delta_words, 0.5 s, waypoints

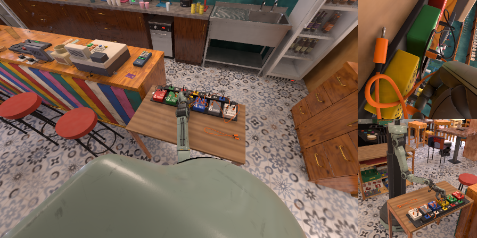R 90 696 674, 69 33 65, -68 0 73, 0, tips 21 43 129, 25 67 131, 8 54 76, -13 51 68. Base. Head 38 57. Camera 772, 0 83 55, 100 0 0

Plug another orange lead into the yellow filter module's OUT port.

R down 20 tipaway 0t505526484i505476482m500500500r500500500 B500500500 E499500
